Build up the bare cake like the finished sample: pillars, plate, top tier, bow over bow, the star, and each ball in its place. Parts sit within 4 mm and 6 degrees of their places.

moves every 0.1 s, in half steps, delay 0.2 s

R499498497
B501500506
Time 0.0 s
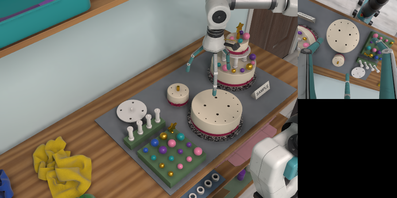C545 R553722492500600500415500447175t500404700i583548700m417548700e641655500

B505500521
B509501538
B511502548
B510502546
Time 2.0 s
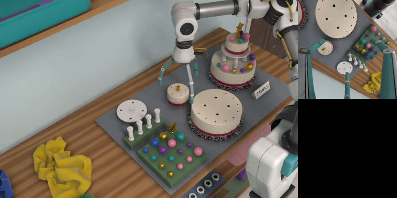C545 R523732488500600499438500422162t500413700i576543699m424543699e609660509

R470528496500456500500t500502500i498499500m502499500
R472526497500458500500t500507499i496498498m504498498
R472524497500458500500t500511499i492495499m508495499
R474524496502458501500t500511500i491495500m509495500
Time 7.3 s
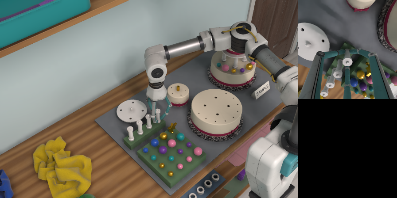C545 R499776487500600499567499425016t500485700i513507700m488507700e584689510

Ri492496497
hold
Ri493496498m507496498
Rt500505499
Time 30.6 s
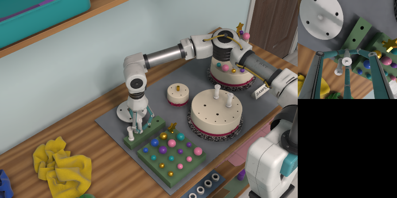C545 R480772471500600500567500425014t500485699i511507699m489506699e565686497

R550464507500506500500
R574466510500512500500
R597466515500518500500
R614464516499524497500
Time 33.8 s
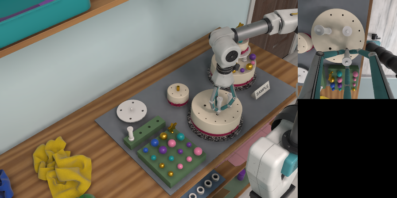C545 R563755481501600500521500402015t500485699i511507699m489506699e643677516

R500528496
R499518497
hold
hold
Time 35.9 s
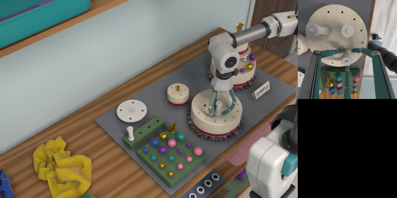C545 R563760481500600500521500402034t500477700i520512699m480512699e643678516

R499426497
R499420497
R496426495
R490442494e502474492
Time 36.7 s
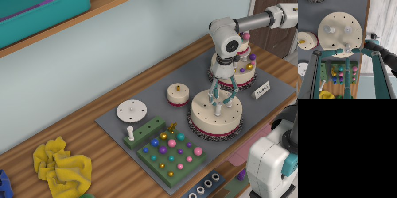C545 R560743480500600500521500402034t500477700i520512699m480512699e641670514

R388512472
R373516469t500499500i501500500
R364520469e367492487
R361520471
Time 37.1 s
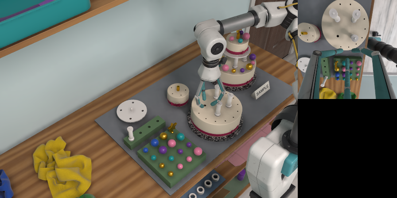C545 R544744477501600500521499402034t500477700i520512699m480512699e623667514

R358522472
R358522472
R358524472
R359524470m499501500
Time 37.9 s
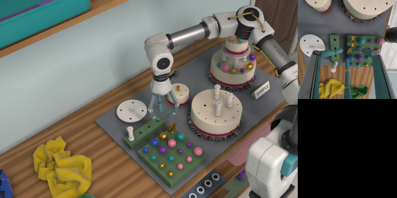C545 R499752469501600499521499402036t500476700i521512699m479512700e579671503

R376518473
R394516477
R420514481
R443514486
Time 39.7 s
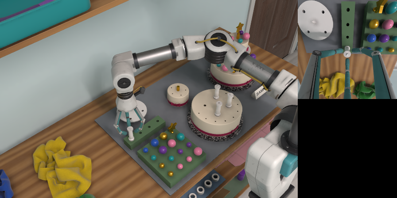C545 R470768463500600500520500402035t500476700i520511699m479512700e556684487

R499542497t500503500i497498500m503498500
R499530497t500501500i498499500m502499500
R499518497t500504500i496498499m504498499
Rt500499500i501500500m500500501
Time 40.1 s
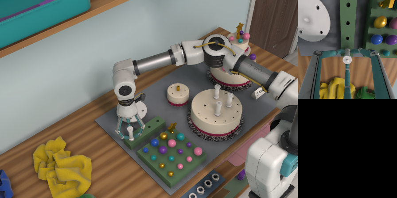C545 R470775463500600500520500402024t500481699i515509699m484509699e555688488

Rt500503499i496498499m504498499
Rt500500501i501501501m499501501
Rt500502501i498499501m503498500
Rt500502501m502499501
Rt500504501i497498501m503498501
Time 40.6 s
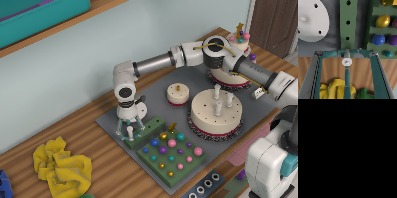C545 R470777463500600500520500402019t500483699i513508698m487508699e555689488

Rt500505500i497498500m504498500
Rt500501499i499499499m502499499
Rt500505497i494496497m507496497
Ri493496497m507495497
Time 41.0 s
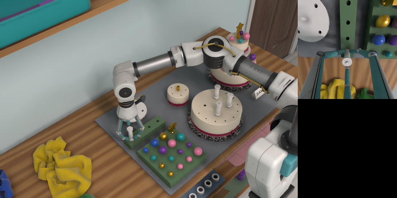C545 R470777463500600500520500402015t500486700i512507700m488507700e555689488

hold
Rt500505499
hold
hold
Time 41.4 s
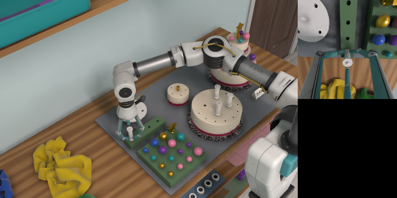C545 R470777463500600500520500402014t500486699i512507699m489507699e555689488

R502486497
R502474497e501486498
R501456498e502476497
R501448498e505470496
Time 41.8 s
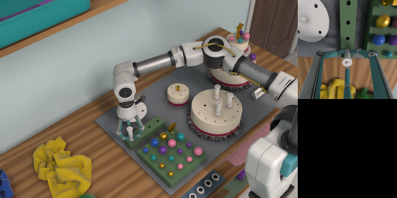C545 R470776463500600500520500402014t500486699i512507699m489507699e555688488

R509448501
R520456505
R541464513
R562470521
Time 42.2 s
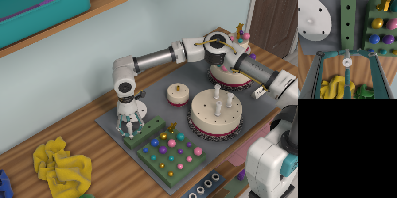C545 R471769464500600500520500402014t500486699i512507699m489507699e557683488

R586472532
R605472539
R618470544
R628468548
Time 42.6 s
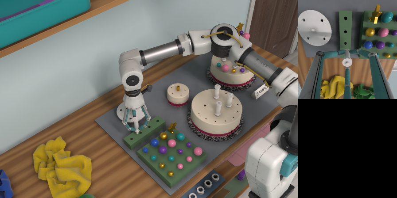C545 R481764468500600501520501402014t500486699i512507699m489507699e568678497

R632466548
R632466548
R632466548
R632466548
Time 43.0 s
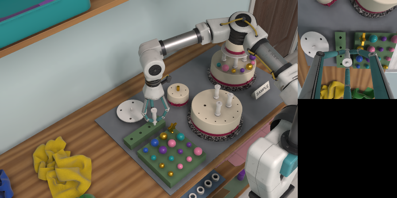C545 R501759476499600500520501402014t500486699i512507699m489507699e587673508

R634468549e639490538
R635470548e639492529
R632474548e644496522
R627474545
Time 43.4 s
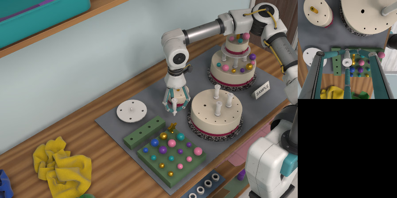C545 R523754484499600500520501402014t500486699i512507699m489507699e609671514

R615478542
R598484535
R574492524
R552500515
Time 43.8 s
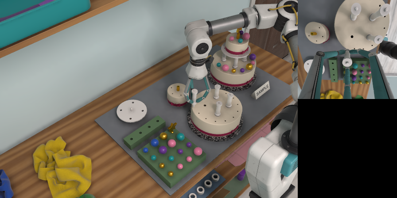C545 R543751492499600500520500402014t500486699i512507699m489507699e630672516

R528502508
hold
hold
R501498498
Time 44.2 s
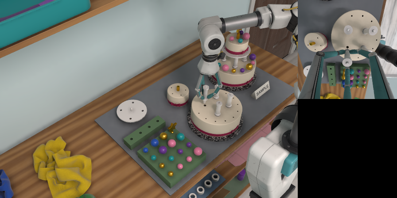C545 R551751495500600500520500402014t500486699i512507699m489507699e637673516

hold
hold
R499506497
R499514497
R499520497
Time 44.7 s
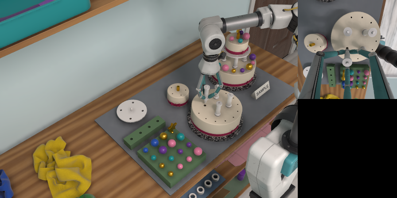C545 R551751495500600500520500402014t500486699i512507699m489507699e637673516

R499520497
R499520497
R499520497
R499526497
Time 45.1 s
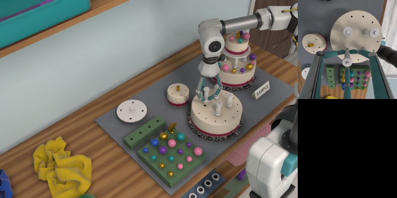C545 R551754495500600500520500402014t500486699i512507699m489507699e637675516

R499532497
R500532496
R500528496
hold
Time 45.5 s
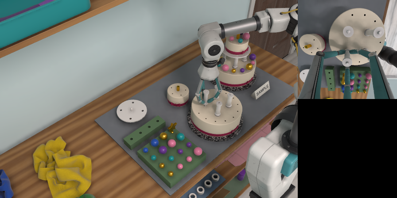C545 R551759495500600500520500402014t500486699i512507699m489507699e636677517

hold
R499502497
hold
hold
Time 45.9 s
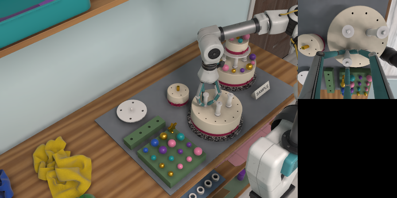C545 R551762495500600500520500402014t500486699i512507699m489507699e636678517

hold
Rt500502499i497498499m504498498
Rt500501500i500500501m500500501
Rt500499500i501501500m499501500
Rt500498500i501501500m498501500
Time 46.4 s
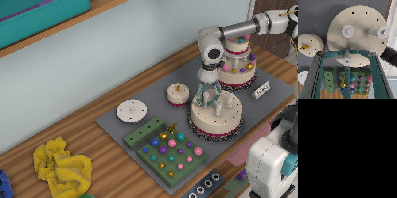C545 R551762495500600500520500402017t500485699i513508700m488508700e636678517

Rt500497500i502501500
Rt500497500i503501500m498501500
Rt500494500i506503500m493504500
Ri506503500
Rt500496500
hold
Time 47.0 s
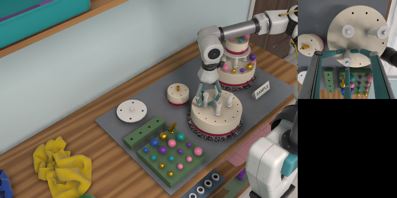C545 R551762495500600500520500402030t500478699i518511699m482511699e636678517

Rm499500500
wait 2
R499488497e508492498
R499476497
R499454497
R500438496
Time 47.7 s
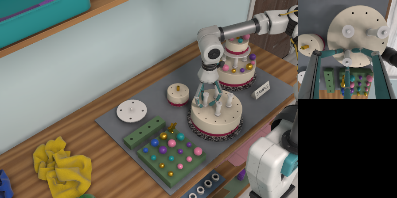C545 R551761495500600500520500402034t500477699i520512700m480512699e636677517

R499422497
R499418497
R495426497
R488440497t500497500i503502500m497501500
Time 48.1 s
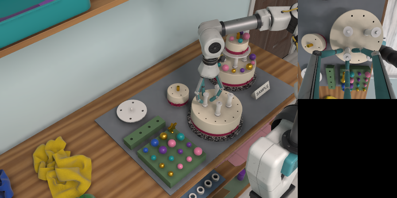C545 R551752495500600500520500402034t500477699i520512700m480512699e637673516

R467462496
R445478497m498501500e450484497
R428494498t500494500i505503500m495504500e436486498
R420506500t500497500i502501500m498502500
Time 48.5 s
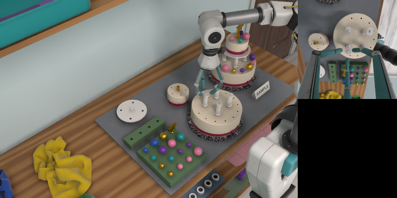C545 R549743495500600500520500402039t500474699i523513700m477513699e633670515

R419514502t500493500i506503500m494504500
R421518503t500498500i502501500m498501500
R421522506t500493500i507504500m493504500
R420526508t500498500i502501500m498501500
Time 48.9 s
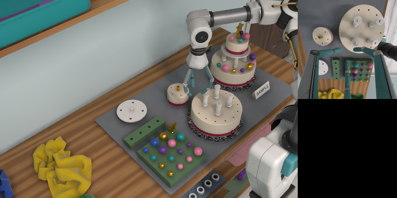C545 R536744496501600500520500402051t500468699i527516700m473516700e621669515

R418528508t500493500i506504500m494503500
R418532508t500498500i502501500m498501500
R415532509t500493500i507504500m493504500
R412534509t500498500i502501500m498501500
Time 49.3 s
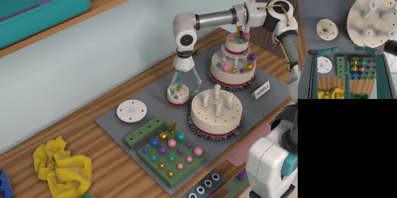C545 R524748497501600500520500402063t500462699i533519700m468519700e609671514

R412534509t500493500i506504500m494504500
R412536509t500498500i502501500m498501500
R412536509t500493500i507504500m493504500
R412536509t500498500i502501500m498501500
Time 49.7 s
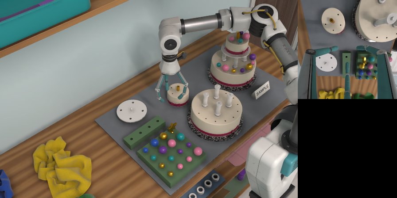C545 R510754499501600500520500402075t500456699i538522700m462522700e595675511

R412534509t500493500i506503500m494503500
R410536508t500498500i502501500m498501500
R402538510t500493500i507504500m493504500
R392542511t500498500i502501500m498501500
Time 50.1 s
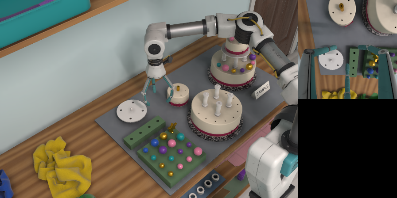C545 R495760502501600500520500402086t500450699i543525700m457525700e582680507

R392542511t500493500i506504500m494504500
R400540509t500490500i509505500m491505500
R420534508t500485500i513508500m487508500
R443528505t500483500i515508500m485508500
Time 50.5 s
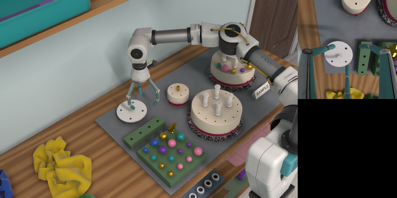C545 R479767504501600500520499402099t500444700i548528700m452528700e565688498

R467518501t500483500i515509500m485509500
Rt500486500i513507500m487507500
hold
hold
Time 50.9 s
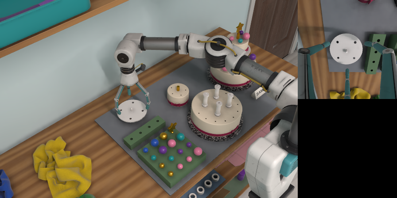C545 R470771505501600500520500402142t500422700i567539700m433539700e558693491

R501498498
hold
R501502498
R501510498
R501522498
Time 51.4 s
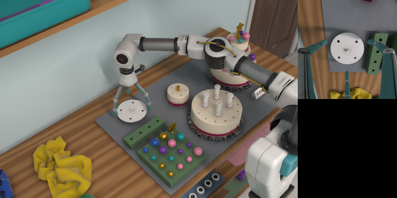C545 R469772505500600500520500402154t500417700i572541700m428541700e558693492

R501530498
R500536496
R500536496
R500532496
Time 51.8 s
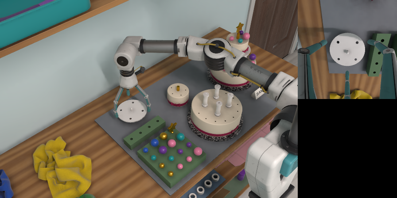C545 R469776505500600500520500402154t500417700i572541700m428541700e558695492

R502526497
R501516498
hold
hold
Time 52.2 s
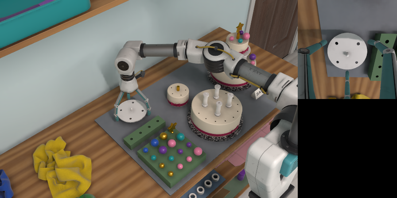C545 R469781505500600500520500402154t500417700i572541700m428541700e558698492

hold
R500498496t500505500i497499500m503498500
hold
Rt500504500m503498500
Rt500504500i497498500m503498500
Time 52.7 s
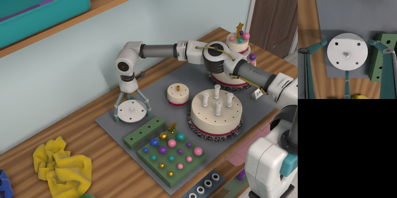C545 R469781505500600500520500402149t500420700i571541700m430540700e558698492

Rt500504500m503498500
Rt500504500i497498500m503498500
Rt500505500i497498500m504499500
Rt500505500m504498500
Rt500499500i497498500
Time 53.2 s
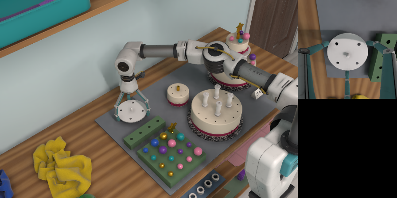C545 R469782505500600500520500402138t500426700i566538700m434538700e558698492

Rt500503501i495497501m504497501
Rt500508501i489494502m510494502
Rt500511501
Ri490494501m511494501
Rt500508501
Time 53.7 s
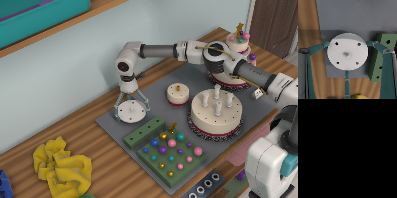C545 R469781505500600500520500402134t500428700i565538700m436537700e558698492

Ri490493501m511493501
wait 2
R501486498
R504474498
R513462494
R529456492
R551452489e550452540
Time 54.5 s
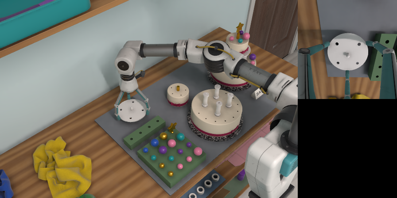C545 R470779505500600500520500402134t500428700i565537700m436537700e558696492

R571446487e571448553
R592438484e592442561
R609432480498498499500i489495501m510493501e605442562
R617424478e610436558
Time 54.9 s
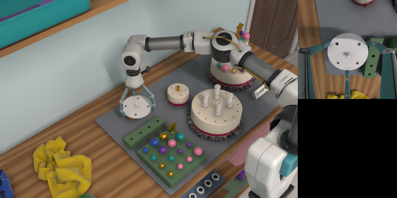C545 R479771504500600501520501402134t500428700i565537700m436537700e569688500

R622422476
R623420475498500499500
R625422476
R627426477
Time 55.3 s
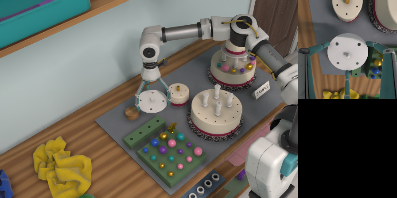C545 R498759501499600500521501402134t500428700i564538700m436537700e587677509

R630432479
R632438480
R635444482i490493501m511494501
R639452484
